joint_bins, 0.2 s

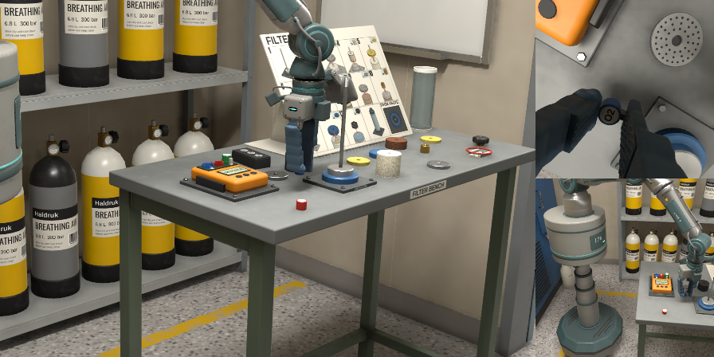R joints 6 73 64 0 44 45, 713 -75 46, -1 0 -100, 78 63 -1, 23. Torso joints 333. Base. Camera -14 -1642 511, 37 89 -28, 93 -37 4

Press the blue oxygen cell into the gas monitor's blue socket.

128 128 128 128 128 128 39 128 128 128 128
